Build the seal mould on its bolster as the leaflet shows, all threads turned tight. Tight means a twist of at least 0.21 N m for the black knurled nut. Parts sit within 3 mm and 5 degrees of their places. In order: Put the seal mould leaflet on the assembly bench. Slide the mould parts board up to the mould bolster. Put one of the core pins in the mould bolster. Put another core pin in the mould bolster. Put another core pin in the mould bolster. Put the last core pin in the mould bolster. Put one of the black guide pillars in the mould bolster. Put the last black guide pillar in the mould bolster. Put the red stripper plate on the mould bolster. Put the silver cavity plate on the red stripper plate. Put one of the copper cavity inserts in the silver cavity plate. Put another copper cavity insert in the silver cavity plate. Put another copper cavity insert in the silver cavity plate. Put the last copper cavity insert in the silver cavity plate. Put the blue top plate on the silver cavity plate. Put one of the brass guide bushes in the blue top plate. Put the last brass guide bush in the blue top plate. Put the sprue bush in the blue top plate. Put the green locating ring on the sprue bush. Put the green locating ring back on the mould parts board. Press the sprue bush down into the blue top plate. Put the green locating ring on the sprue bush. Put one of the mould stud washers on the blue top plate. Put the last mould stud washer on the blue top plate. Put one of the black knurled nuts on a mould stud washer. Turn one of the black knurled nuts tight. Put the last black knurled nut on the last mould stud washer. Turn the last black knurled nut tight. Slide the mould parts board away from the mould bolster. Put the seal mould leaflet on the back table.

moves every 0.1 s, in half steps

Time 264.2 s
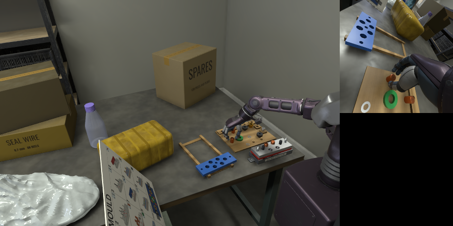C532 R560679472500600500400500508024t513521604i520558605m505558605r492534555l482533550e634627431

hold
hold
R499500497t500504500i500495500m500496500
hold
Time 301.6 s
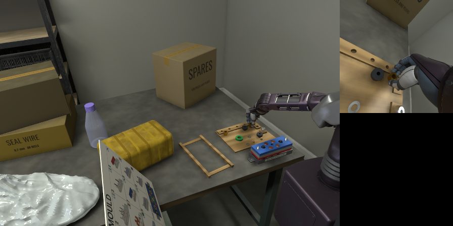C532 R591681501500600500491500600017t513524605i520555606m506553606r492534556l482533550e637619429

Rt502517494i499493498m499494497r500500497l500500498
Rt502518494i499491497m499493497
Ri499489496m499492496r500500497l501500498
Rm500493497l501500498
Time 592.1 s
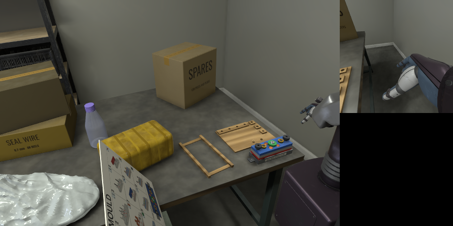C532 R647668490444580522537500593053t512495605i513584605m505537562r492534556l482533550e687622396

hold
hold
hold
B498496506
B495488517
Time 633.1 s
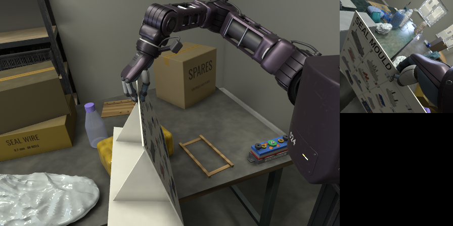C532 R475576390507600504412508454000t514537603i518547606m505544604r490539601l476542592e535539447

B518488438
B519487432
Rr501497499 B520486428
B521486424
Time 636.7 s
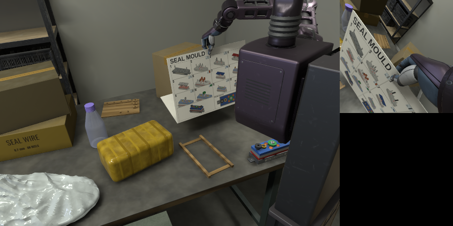C532 R538589515502600495430505571000t514536603i518547605m505543604r489539601l476542592e620548489

R519568529501520499500
R514562520501514499500
R507554513500510500500
R504550507500506500500
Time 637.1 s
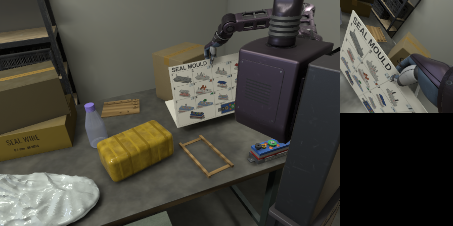C532 R541604521502600495439506579000t514536603i518547605m505543604r489539601l476542592e620553489

R503548503501504501500
R503548503
R501546504500502500500
R497542508497502497500
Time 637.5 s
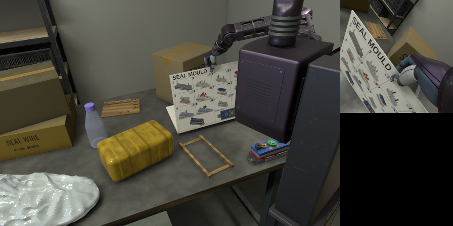C532 R541615522502600494440506580000t514536603i518547605m505543604r489539601l476542592e620557490

R492530518493500496500e476498509
R488518528489500497500
R488508536486500497500
R489510538485500495500r502494497
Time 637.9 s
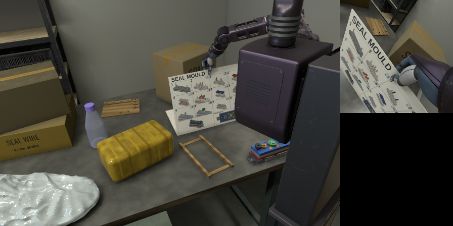C532 R539619528505599486441515579000t514536603i518547605m505543604r489539601l476542592e614556492

R486510538485500495500
R486510535486500494500
R488510531487500495500
R491508525490500495500
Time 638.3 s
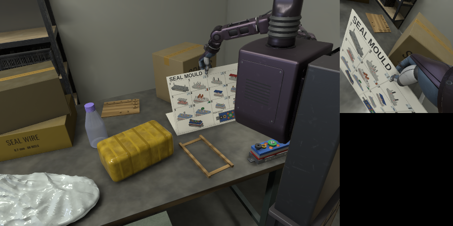C532 R537622536509597475441525577000t514536603i518547605m505543604r489539602l476542592e605558495

R492508521490500495500
R491508520492500497500
R492508518492500497500
R492508518492502497500
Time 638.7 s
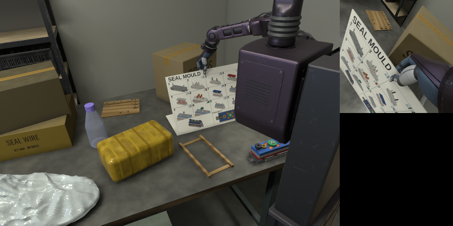C532 R535624540511594469442532575000t514536603i518547605m505543604r489539602l476542592e597560496

R492508518492502497500
R494506517494500497500
R497502508
R500500500499500499500
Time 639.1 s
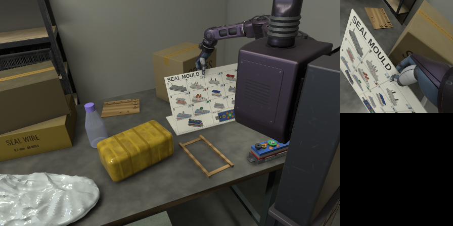C532 R534625543512593465443536574000t514536603i518547605m505543604r489539602l476542592e591563497

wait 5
R499496496r502493496
hold
hold
R499498496
R499500496t500529483i497477488m499489494r501494497
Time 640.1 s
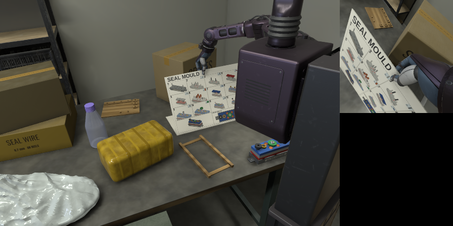C532 R534625543512593464443536574000t514536603i518547605m505543604r490539602l476542592e591563497

Rt499511496i499492497m499496498r501498499
Rt500499500i500501500m500501500r500501500l500501500
Rt500497500i500503500m500503500r500504500l500504500
Rt500496500i500505500m501505500r500506500l500505500
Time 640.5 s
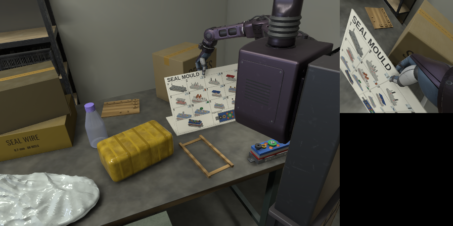C532 R534626543513593464443536574001t514534604i518549606m505545605r490541602l476543592e590563497

Rt499482500i500516499m500518500r499521501l500519500
R500500497t498479500i499517499m499518500r500522500l499518501
Rt499485500i499511500m499513501l500514500
Rm499505500l501509499
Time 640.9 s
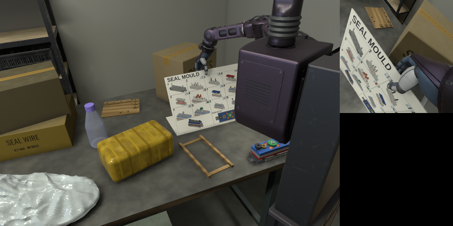C532 R534626543513593464443536574033t513517604i518564605m505562605r489561602l476561593e590563497

Rt500499500
Ri500499500m499501500
hold
hold
hold
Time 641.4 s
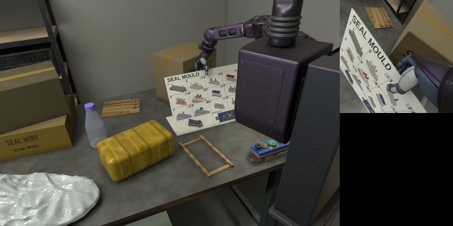C532 R534626543513593464443536574038t513514604i517565605m504565605r490565602l477567591e590563497

R497482506t500499500i500501500m500501500r500502501l500501500
R494464514t500497500i500503500m500503500r500503501l500503500
R491452517r500503500
R492448515
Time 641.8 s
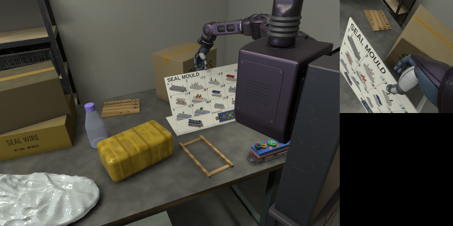C532 R533619546512593464443536574043t513512604i517567605m503567605r489567602l477570592e588562497

R497434506e489466497
R502424493t500497500i500502500m500503500r500503500l500502500
R505430479
R507446469t500495500i500505500m500505500r500505500l500504500
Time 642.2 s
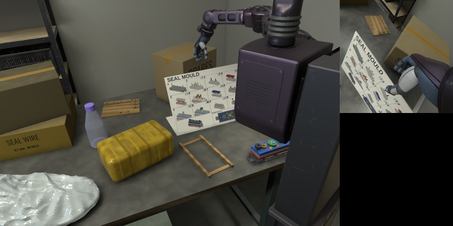C532 R533606545512593465443536574047t513510604i518569605m503569605r489570602l476572591e588554496

R510460464l501502501
R510468458t500495500i500505500m500505500r500505500l500504500
R508472456t500496500i500504500l500503499
R508472456t500495500i500505500m500505500r500505500l500505498
